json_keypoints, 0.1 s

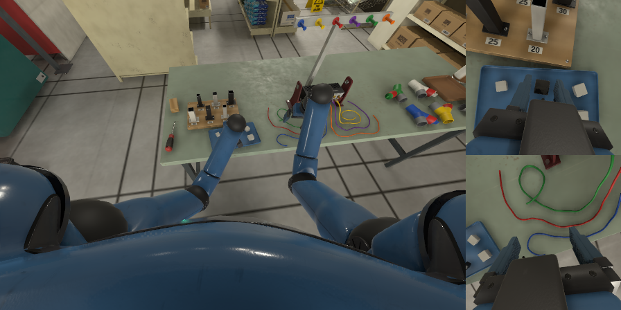R 623 -270 119, 34 0 -94, 0 -100 0, 94. L 615 38 46, 57 11 -82, 19 -98 0, 44. Camera 95 4 697, 48 3 -88, 6 -100 0
{"right": {"points": [582.5, -270.1, 231.9, 623.2, -213.4, 118.9, 622.7, -327.4, 119.0]}, "left": {"points": [547.6, 25.4, 144.5, 621.5, 7.1, 46.5, 609.5, 69.8, 46.5]}}

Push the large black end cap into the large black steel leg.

{"right": {"points": [582.5, -269.9, 231.8, 623.2, -213.3, 118.8, 622.8, -327.3, 118.9]}, "left": {"points": [547.8, 25.3, 140.2, 621.7, 7.1, 42.1, 609.7, 69.7, 42.1]}}
